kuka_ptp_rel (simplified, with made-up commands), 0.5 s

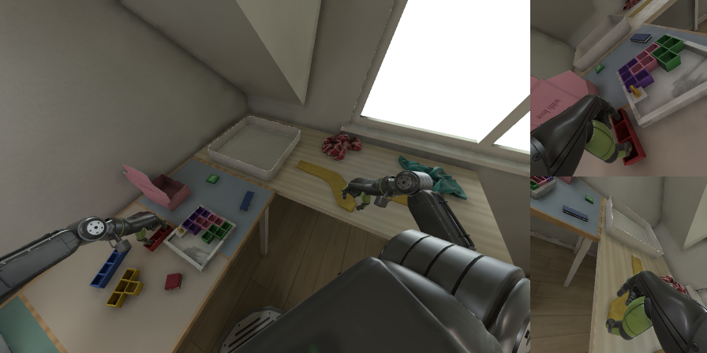R joints -33 38 50 109 68 -72 -30, 282 -523 866, 0 -1 -100, 99 12 0, 29, tips 14 16 124, 15 77 125, 7 43 74, -10 40 66, -22 39 60. L joints 73 39 -105 72 110 -29 -38, 553 167 795, -1 -1 -100, -56 83 0, 29, tips 15 -16 124, 15 -78 126, 6 -43 74, -10 -40 66, -21 -39 60. Torso joints 451. Base. Camera 92 -40 1421, 61 -33 -72, -48 -88 0

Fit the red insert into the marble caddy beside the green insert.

R: GRIP(29.5)
L: PTP_REL {A1 -1.88, A2 -0.86, A3 1.01, A4 -1.99, A5 0.58, A6 0.23, A7 -1.93}
L: GRIP(28.9)
